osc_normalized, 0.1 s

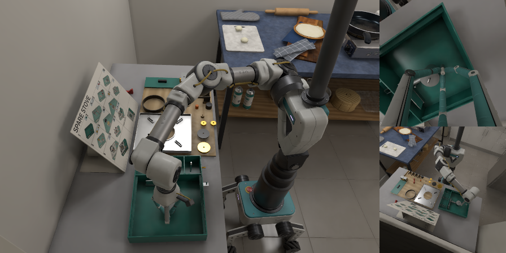R 564 255 68, 1 0 -100, 89 46 1, 10, tips 0 -11 200, 10 6 200, -9 5 200. Base. Camera 552 634 963, -9 -66 -75, -100 9 4

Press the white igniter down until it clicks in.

[0.000, 0.000, 0.000, 0.000, 0.000, 0.000, 1.00, 0.000, 0.038, -0.018, -0.044, -0.030, -0.024, 0.044, -0.030, -0.024, 0.000, 0.000, 0.000]
